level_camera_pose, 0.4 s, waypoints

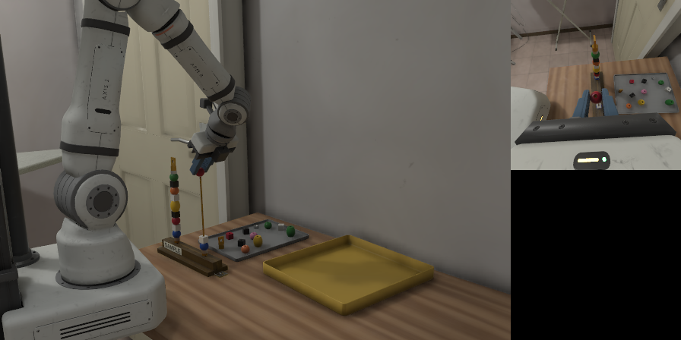R -149 345 1408, -43 75 49, 75 0 66, 22. Base. Camera 614, -1 24 97, 100 3 0
R463586602457575549575500566022 B500500500

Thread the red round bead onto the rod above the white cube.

R463589602457575550575500566019
